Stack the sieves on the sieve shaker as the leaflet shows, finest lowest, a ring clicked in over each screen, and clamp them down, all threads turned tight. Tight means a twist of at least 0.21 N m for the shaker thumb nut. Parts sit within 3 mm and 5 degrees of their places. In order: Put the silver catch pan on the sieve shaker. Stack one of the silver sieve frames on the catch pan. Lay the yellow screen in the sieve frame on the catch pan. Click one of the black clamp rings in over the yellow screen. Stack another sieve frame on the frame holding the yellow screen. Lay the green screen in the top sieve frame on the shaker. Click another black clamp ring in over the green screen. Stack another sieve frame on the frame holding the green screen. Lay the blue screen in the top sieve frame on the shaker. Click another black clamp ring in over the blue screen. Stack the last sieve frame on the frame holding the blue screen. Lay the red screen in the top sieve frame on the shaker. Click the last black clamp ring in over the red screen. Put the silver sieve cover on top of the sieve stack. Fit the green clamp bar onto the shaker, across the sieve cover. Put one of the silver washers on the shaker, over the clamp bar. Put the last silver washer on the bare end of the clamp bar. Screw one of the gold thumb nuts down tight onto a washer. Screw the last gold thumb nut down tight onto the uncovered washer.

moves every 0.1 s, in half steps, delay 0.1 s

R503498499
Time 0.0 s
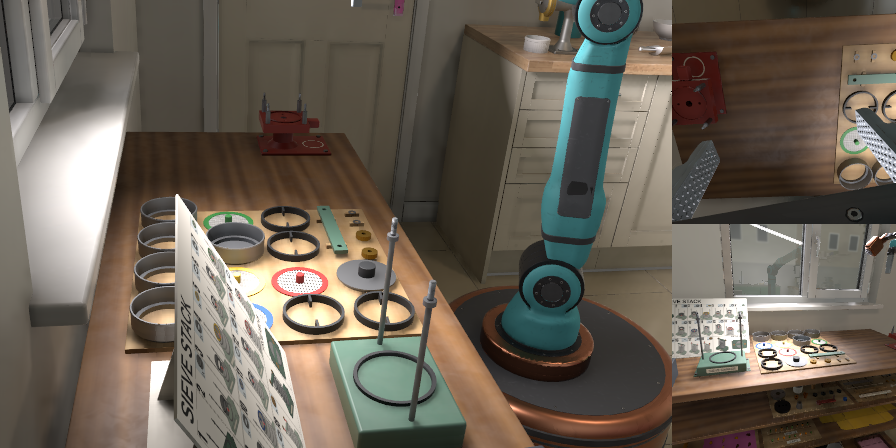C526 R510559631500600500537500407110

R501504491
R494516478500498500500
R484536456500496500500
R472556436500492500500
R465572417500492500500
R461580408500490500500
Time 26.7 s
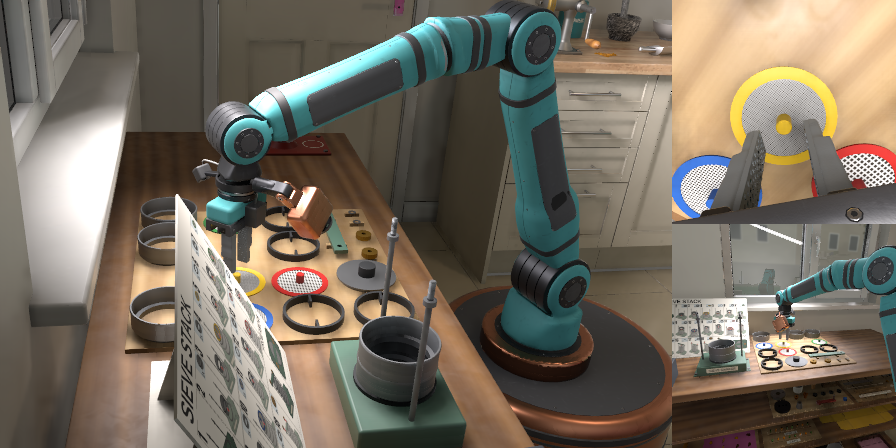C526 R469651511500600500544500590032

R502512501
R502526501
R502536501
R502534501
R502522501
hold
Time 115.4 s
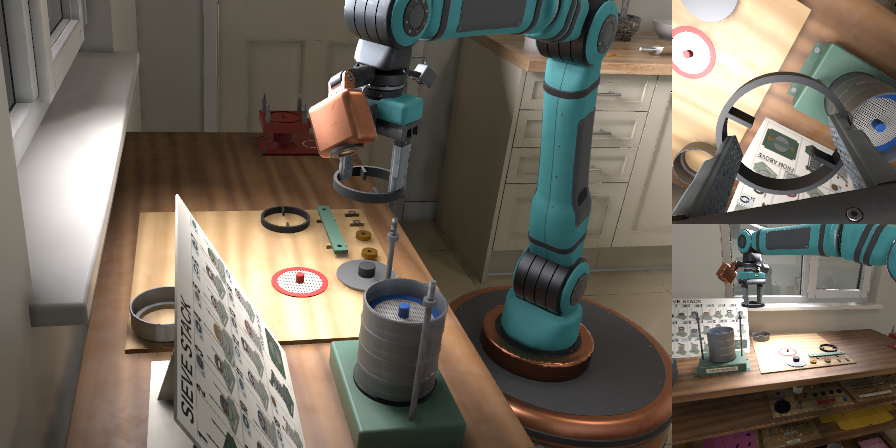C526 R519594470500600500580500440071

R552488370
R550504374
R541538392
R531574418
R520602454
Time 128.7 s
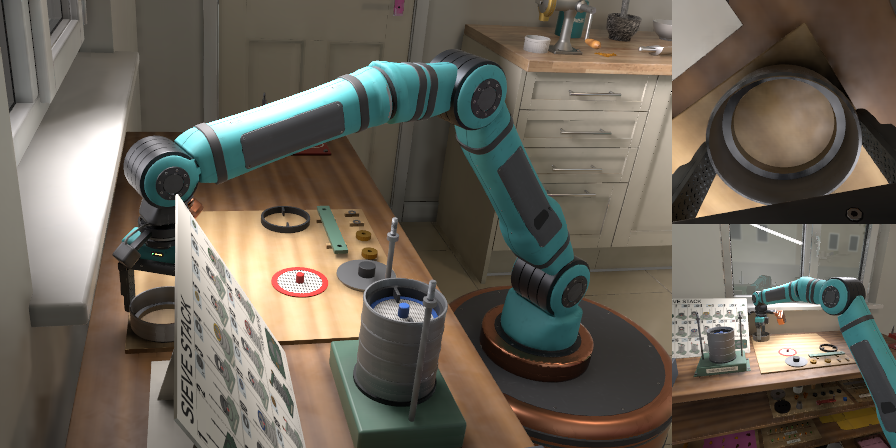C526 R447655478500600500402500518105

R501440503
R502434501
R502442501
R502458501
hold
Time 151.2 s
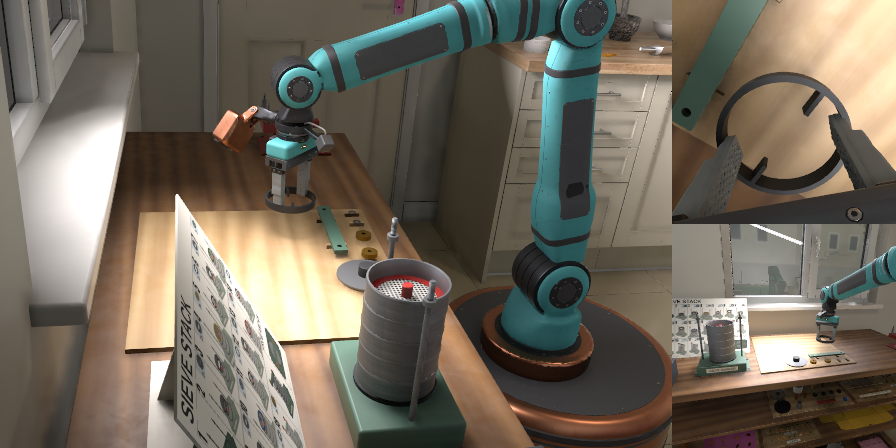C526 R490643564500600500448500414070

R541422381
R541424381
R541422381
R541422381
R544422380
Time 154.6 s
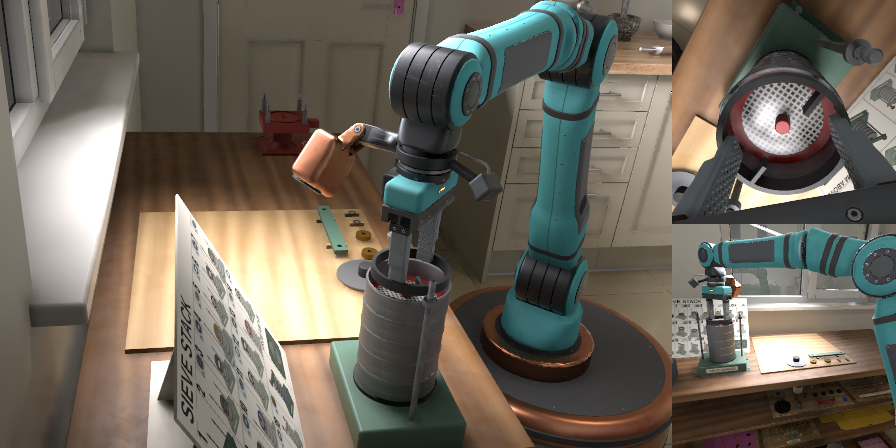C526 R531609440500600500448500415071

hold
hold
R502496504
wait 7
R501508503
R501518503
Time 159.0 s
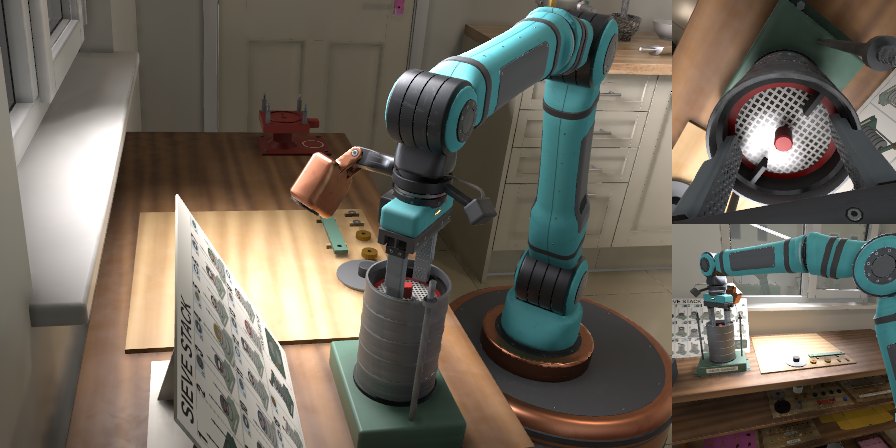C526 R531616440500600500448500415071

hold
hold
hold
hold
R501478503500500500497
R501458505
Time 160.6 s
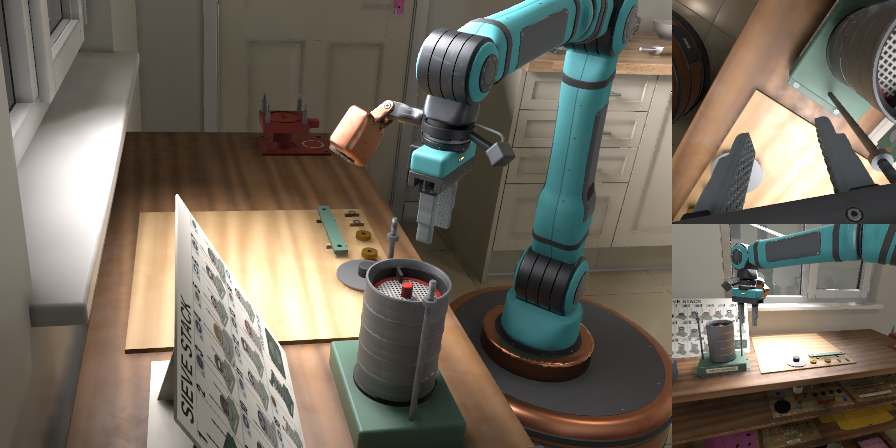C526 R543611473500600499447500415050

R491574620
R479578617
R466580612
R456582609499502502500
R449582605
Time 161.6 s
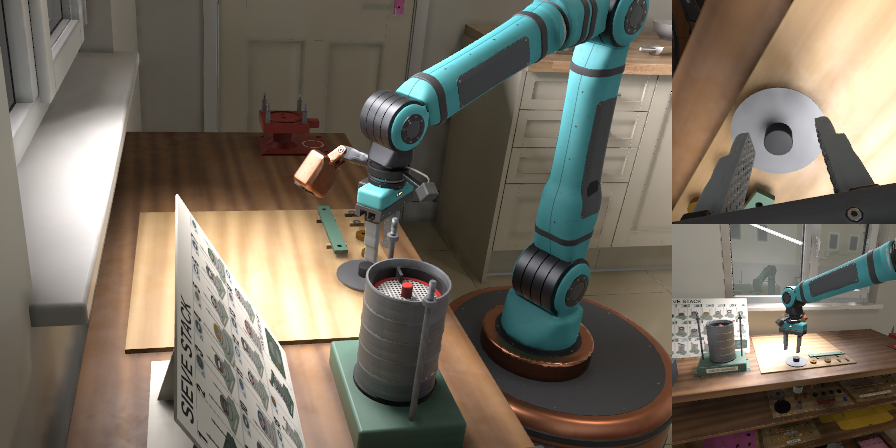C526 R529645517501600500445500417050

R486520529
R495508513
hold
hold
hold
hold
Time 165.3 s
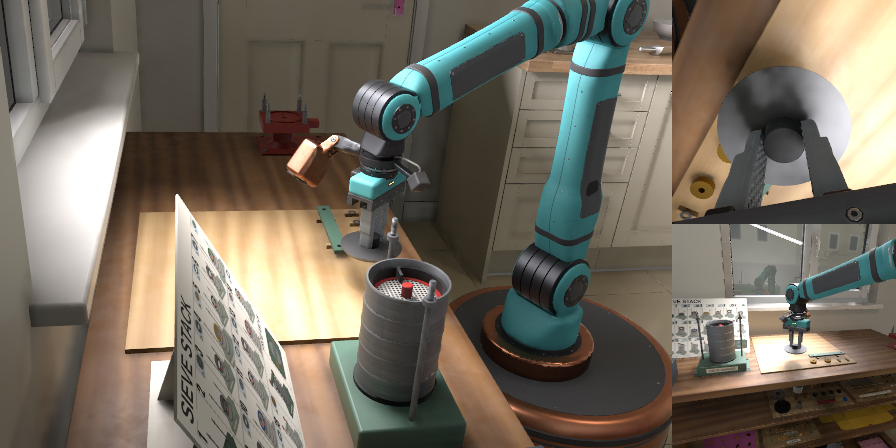C526 R526639518500600500445500417029

R525398404
R527398400498498499500
R527398400
R527398400500498500500
R526398402
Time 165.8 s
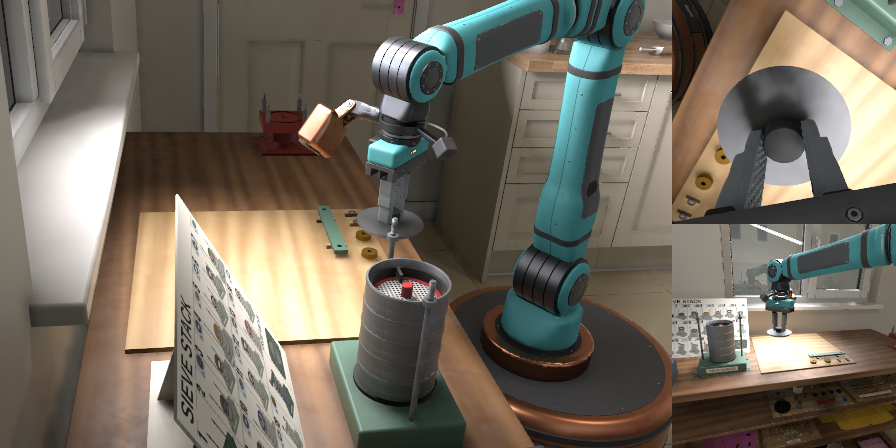C526 R531618499500600500445500416029

R526398402498498499500
R526400402498498499500
R524402398
R516412392
R507426384498498499500
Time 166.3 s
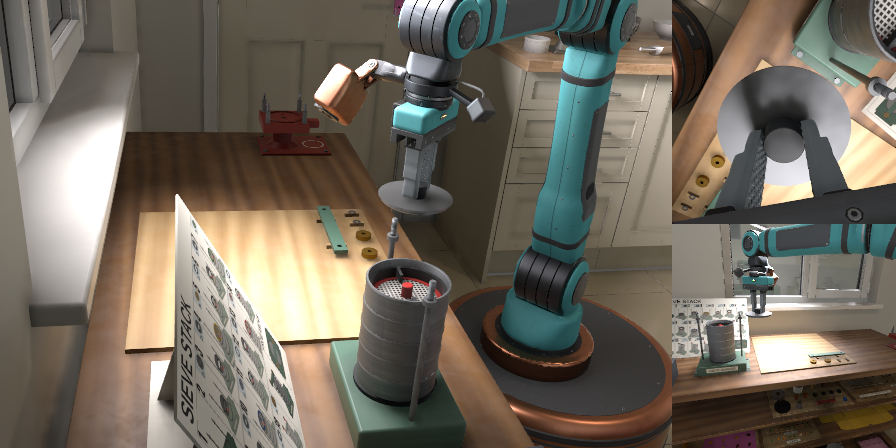C526 R536597477500600500447500415029

R490450377
R477474371
R468510375
R468544387500498500500
R475578419
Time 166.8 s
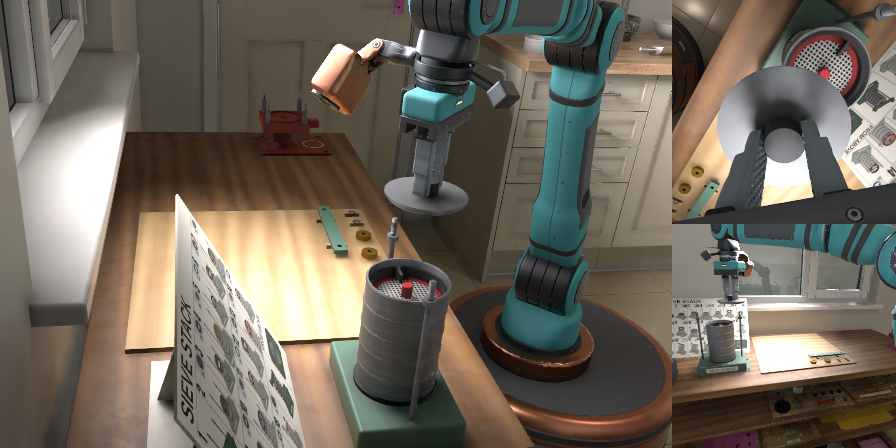C526 R534587451500600500447500415029

R486596453
R494588483
R499566497
R501536503
hold
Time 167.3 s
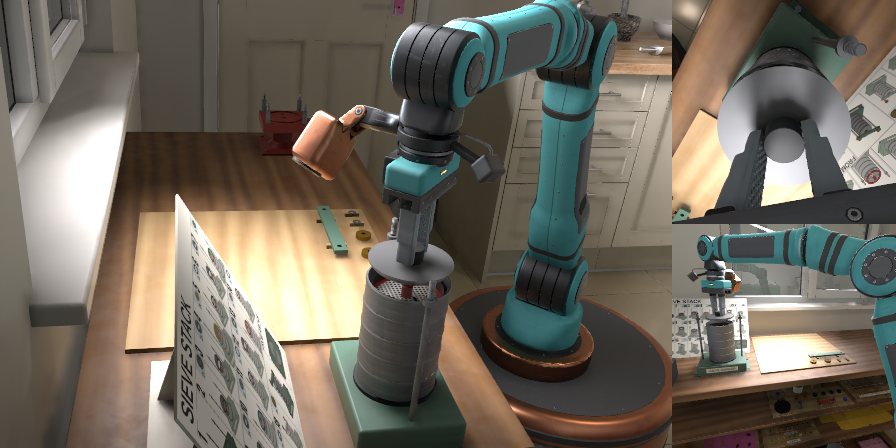C526 R531604440500600500448500414029

hold
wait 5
R500496504
hold
hold
R502504504
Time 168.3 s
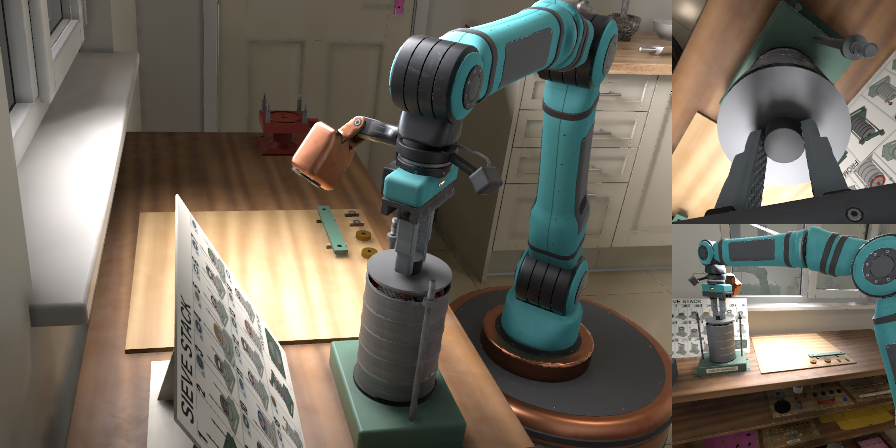C526 R531607440500600500448500415029

R502510504
R502516504
R501514503
R501510503
hold
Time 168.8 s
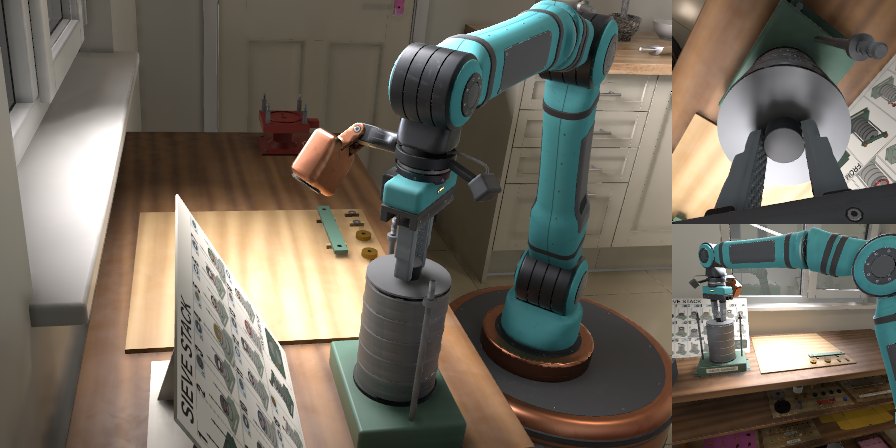C526 R531609441500600500448500415029

hold
R501500503498500499516
hold
hold
hold
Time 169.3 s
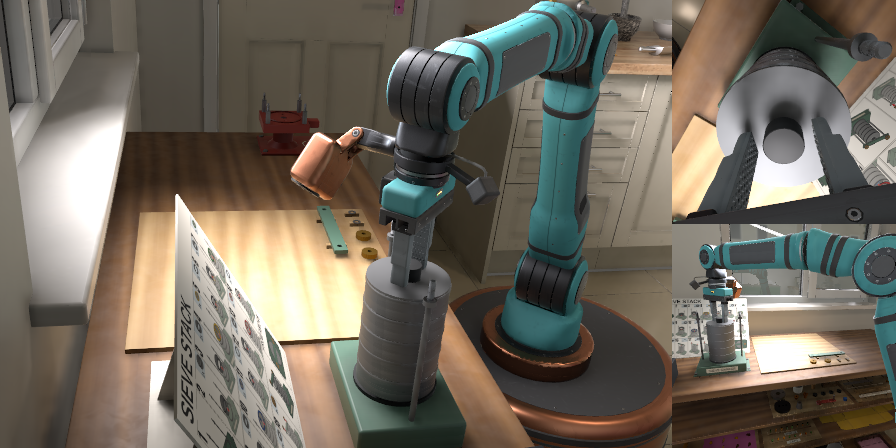C526 R531610441500600500448500415045

hold
hold
R501478503
R500456507
R499426522500504500500
R495408545500508500500
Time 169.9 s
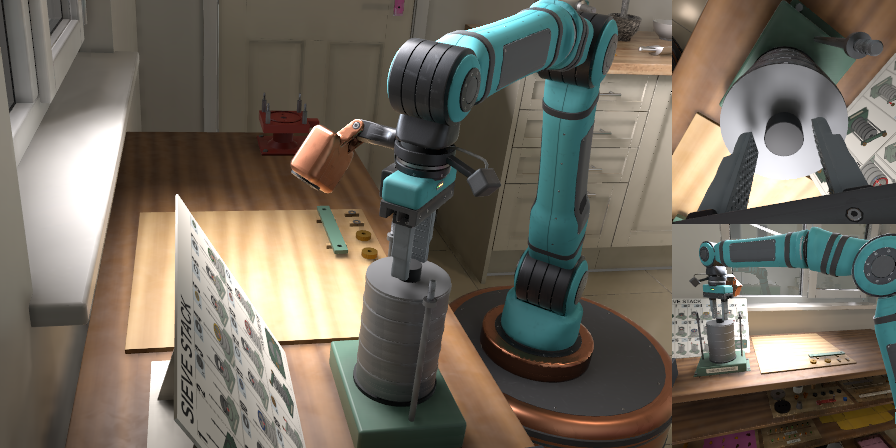C526 R531606441500600499448500415045

R488416581500514500500
R483438610500518500500
R479468633500522500500
R476490641500524500500
R477508644502526501500
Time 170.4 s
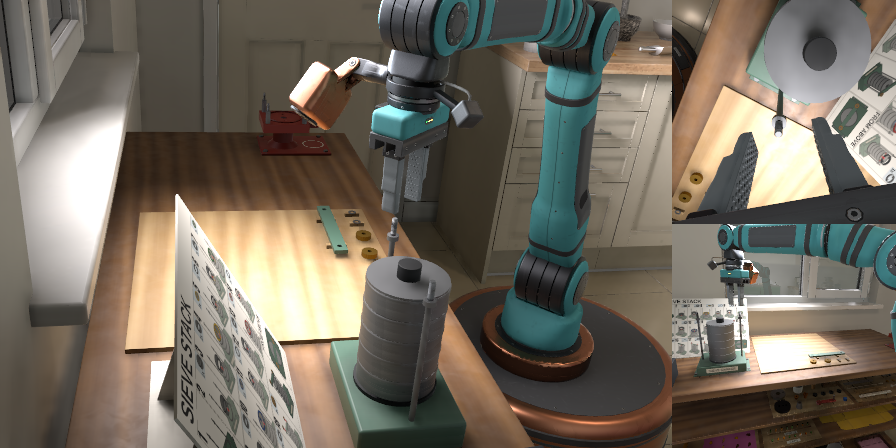C526 R527594460501600499439500421045

R477522644502526501500
R477536639502526501500
R478548635502526501500
R479558629502524501500
R481568625502524501500
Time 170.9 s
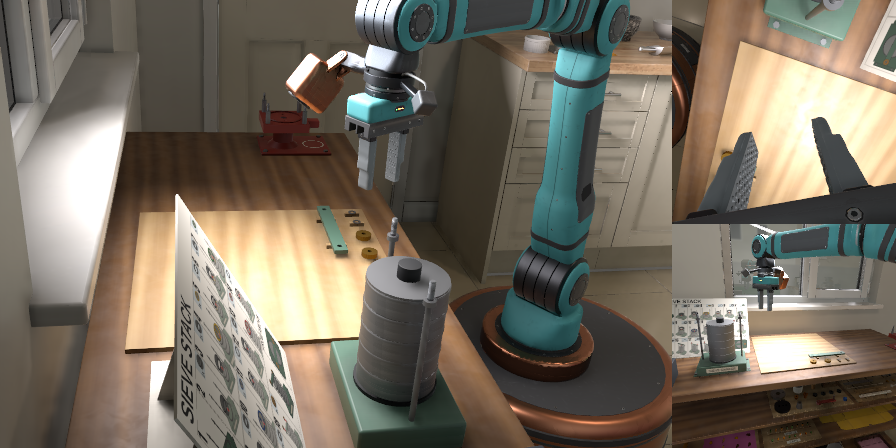C526 R522600489500600499425500434045

R482574623500524500500
R480576622499526502500
R481578621502524501500
R481578621502524501500
R481578621502524501500
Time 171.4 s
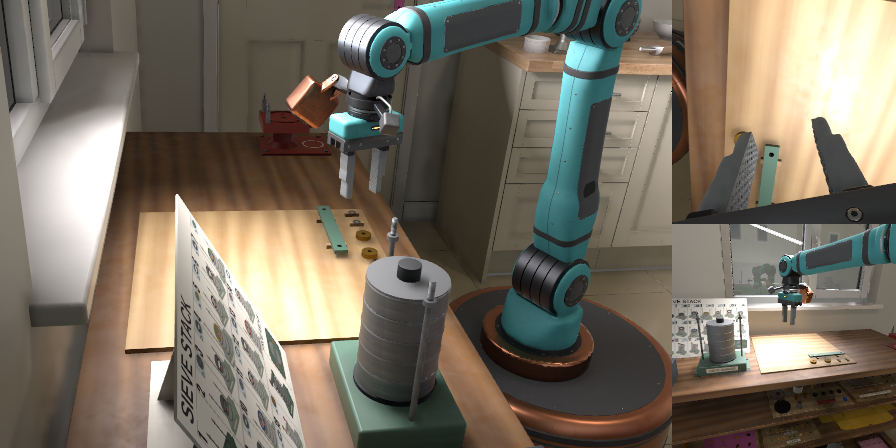C526 R518616514500600499414500449045

R481578621502524501500
R480576620502524501500
R480576620502524501500
R480578620502526501500
R482578619502526501500
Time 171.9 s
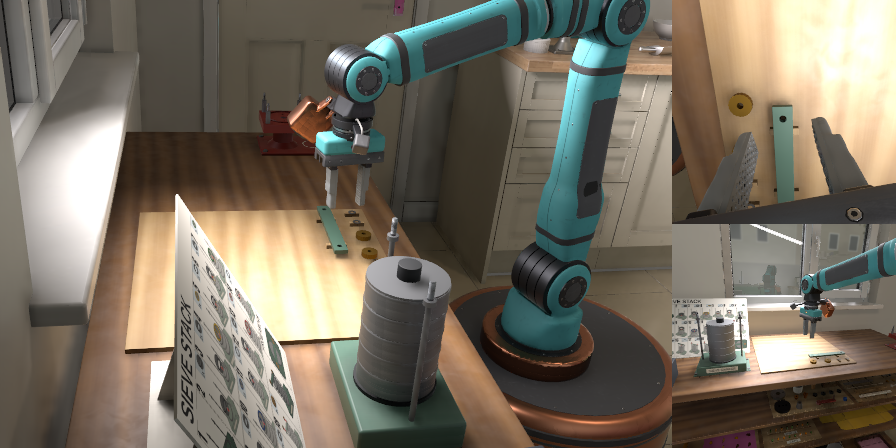C526 R514633539500600499407500464045

R483574615502524501500
R483568606502522501500
R486554584502516501500
R490540561502512501500
R494520534
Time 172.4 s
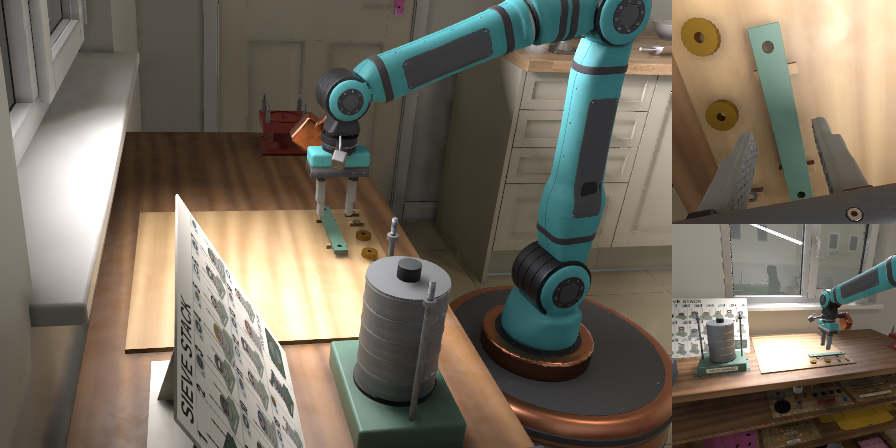C526 R510648560500600499402500480045

hold
hold
hold
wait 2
R501498498
R502498497
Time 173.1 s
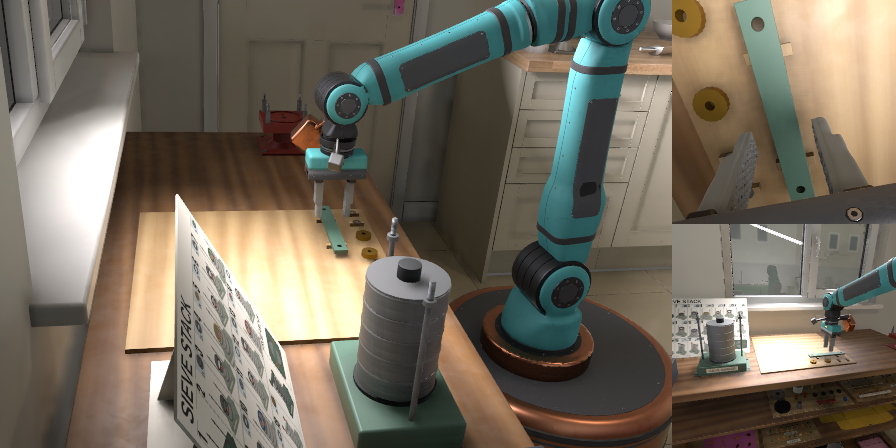C526 R510650563500600500402500482045

hold
hold
hold
R503512499
R504528498
R504540498
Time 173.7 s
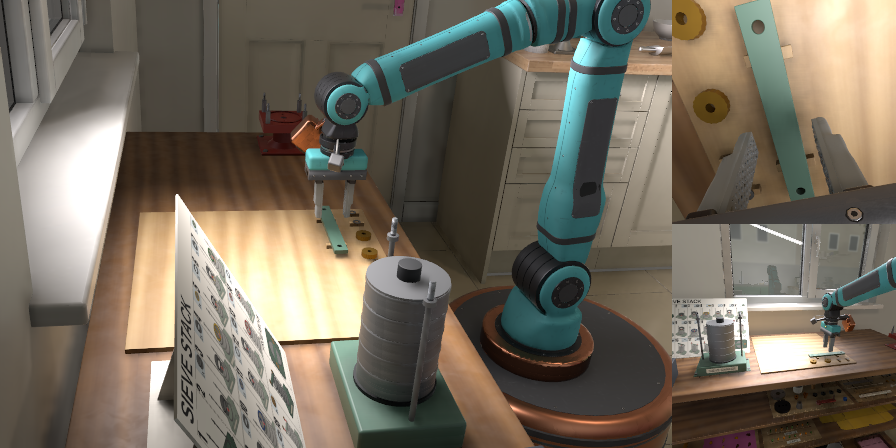C526 R510650563500600500402500481045

R503538499
R502526501
hold
hold
hold
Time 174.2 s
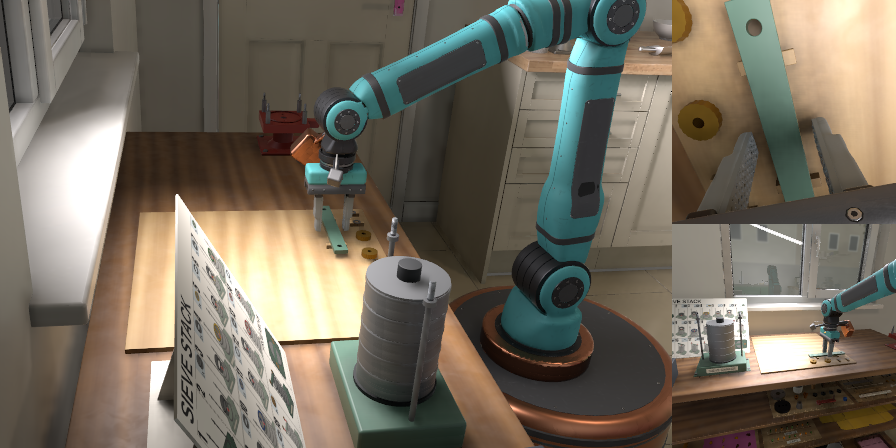C526 R510657563500600500402500481045

R502496501499500502472
hold
hold
hold
R501488498
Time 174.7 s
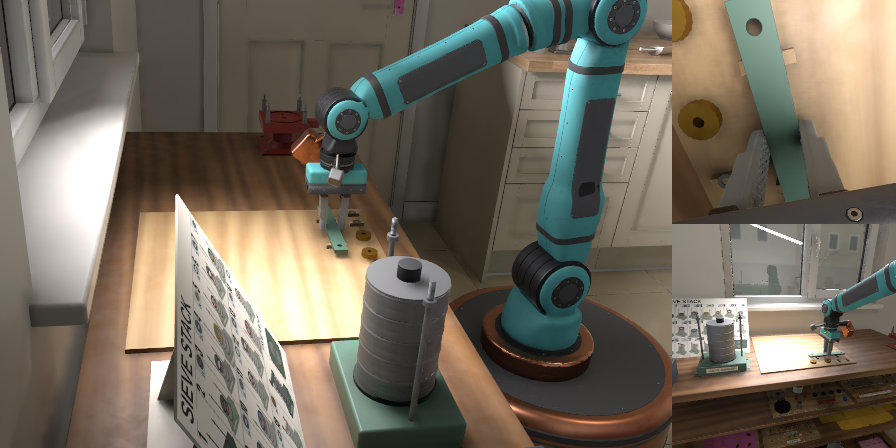C526 R510657563499600499402499481025

R501470498
R501454498
R502448501
R502456501
R502472501
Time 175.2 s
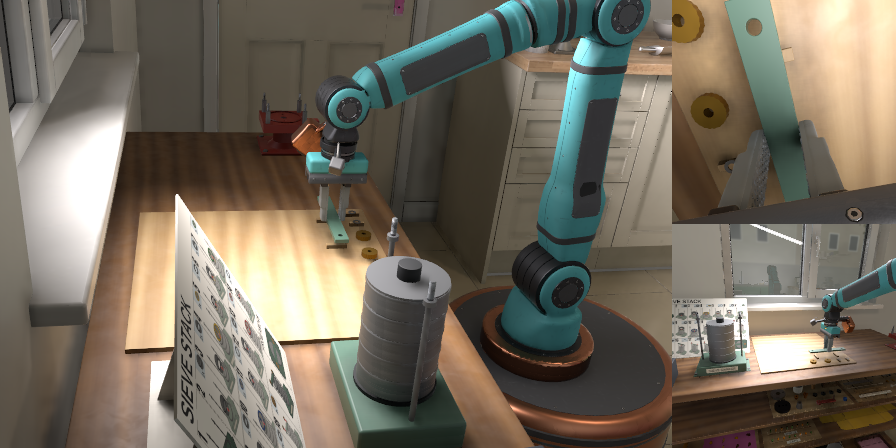C526 R510651563499600499402499481025

hold
hold
hold
R506488485
R512478468
R520460438
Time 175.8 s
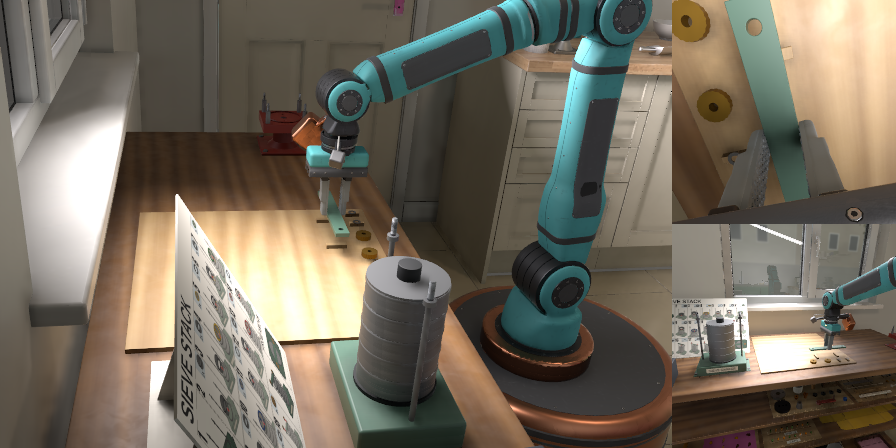C526 R510648562500600499402499482025

R527446416
R532434396
R534428388
R536428385
R537428383
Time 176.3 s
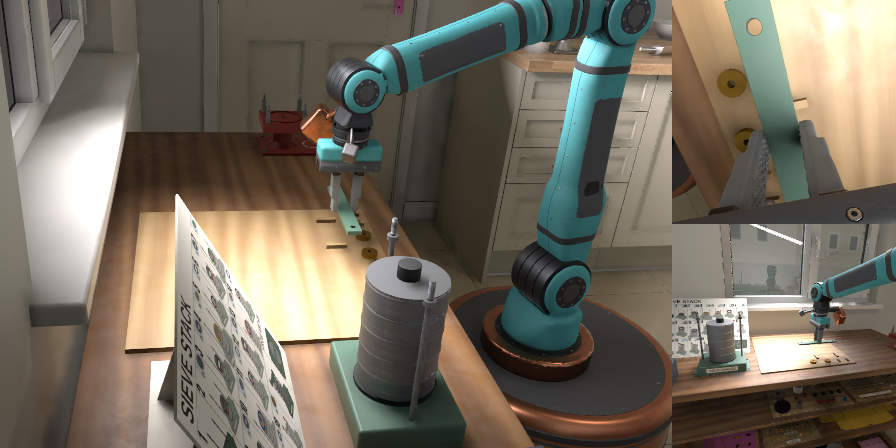C526 R515638545499600500402499482025

R536426382
R537426380
R536426382499500497500
R537426383
R536426382
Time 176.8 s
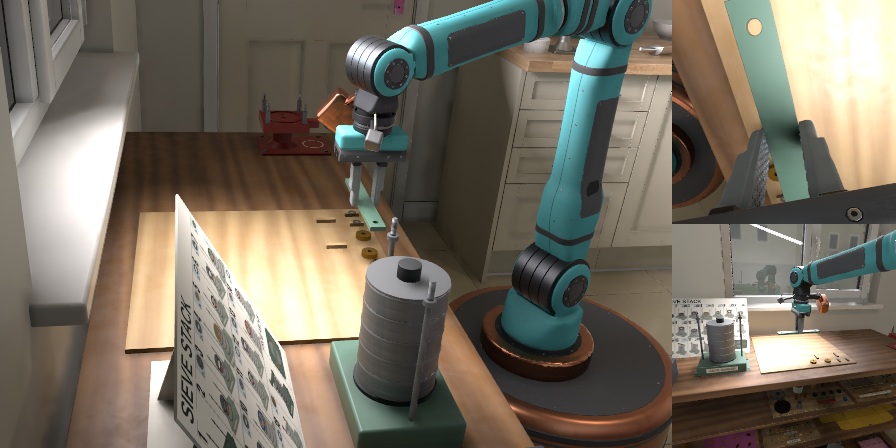C526 R522623521499600500402499482025

R536428382
R536428382
R534428381
R529430378
R523432375
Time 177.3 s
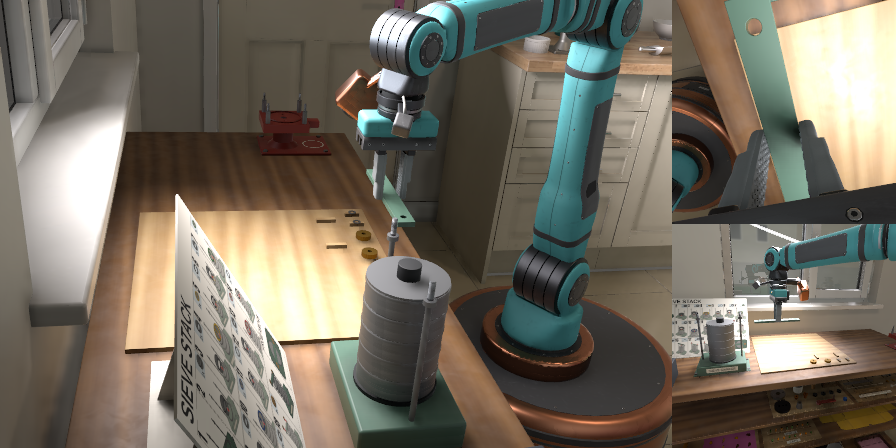C526 R529608496500600500402500482025

R517438374
R511440373
R505444371
R499446370
R495452368
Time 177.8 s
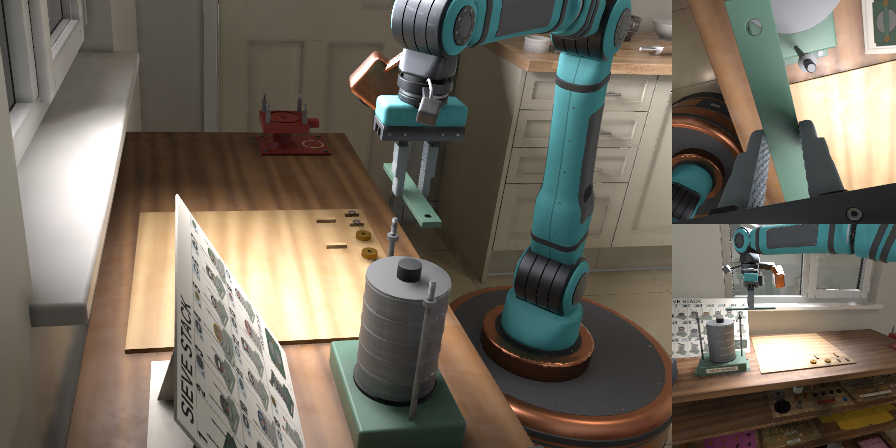C526 R533595469500600500402500482025

R491462370
R491496387
R495532409
R497552445
R499548474
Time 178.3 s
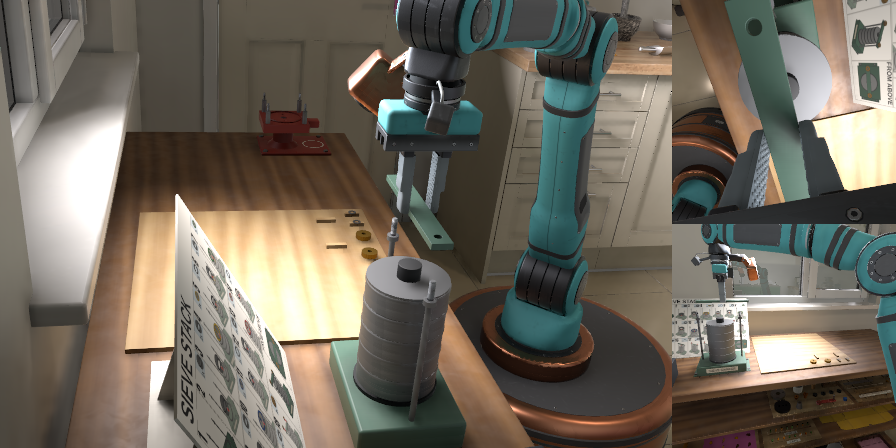C526 R531591444500600500402500482025

R501530494
hold
hold
hold
hold
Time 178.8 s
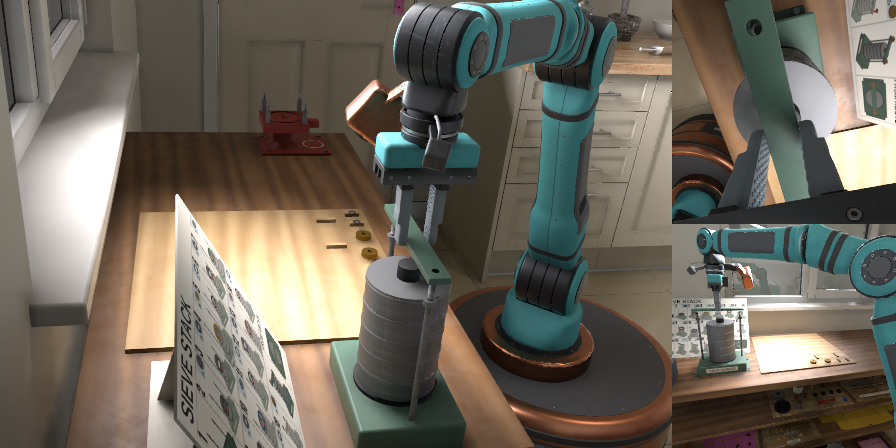C526 R531598440500600500402500482025

hold
hold
R499496506
hold
hold
R502496504
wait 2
